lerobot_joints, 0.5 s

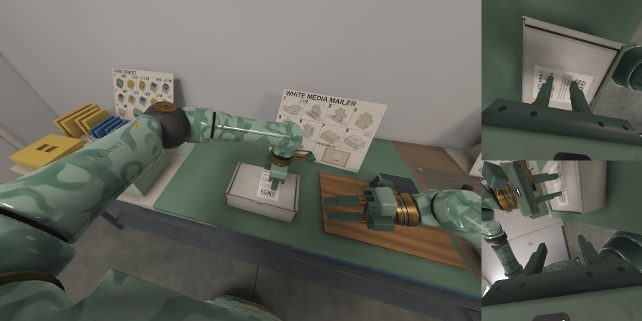R joints 34 64 -43 116 137 -63 39, 381 -157 1035, 1 89 -45, 0 -45 -89, 60. L joints 91 4 -104 73 115 -89 4, 494 -13 955, 2 0 -100, -100 4 -2, 33. Torso joints 385. Base. Head 14 46. Camera 128 20 1423, 68 17 -72, 25 -97 0
{"right_j1.pos": 33.6, "right_j2.pos": 63.8, "right_j3.pos": -42.6, "right_j4.pos": 115.7, "right_j5.pos": 137.5, "right_j6.pos": -62.7, "right_j7.pos": 38.9, "right_grip.pos": 55, "left_j1.pos": 90.9, "left_j2.pos": 4.3, "left_j3.pos": -103.7, "left_j4.pos": 73.0, "left_j5.pos": 115.3, "left_j6.pos": -89.3, "left_j7.pos": 3.5, "left_grip.pos": 30, "t1.pos": 384.6, "forward.pos": 0.0, "left.pos": 0.0, "turn_left.pos": 0.0, "pan.pos": 14.4, "tilt.pos": 45.7}

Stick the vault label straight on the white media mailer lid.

{"right_j1.pos": 33.7, "right_j2.pos": 63.7, "right_j3.pos": -42.7, "right_j4.pos": 115.5, "right_j5.pos": 137.5, "right_j6.pos": -62.8, "right_j7.pos": 38.9, "right_grip.pos": 55, "left_j1.pos": 89.2, "left_j2.pos": 5.4, "left_j3.pos": -104.0, "left_j4.pos": 73.1, "left_j5.pos": 113.4, "left_j6.pos": -88.0, "left_j7.pos": 2.5, "left_grip.pos": 0, "t1.pos": 384.7, "forward.pos": 0.0, "left.pos": 0.0, "turn_left.pos": 0.0, "pan.pos": 14.3, "tilt.pos": 45.8}
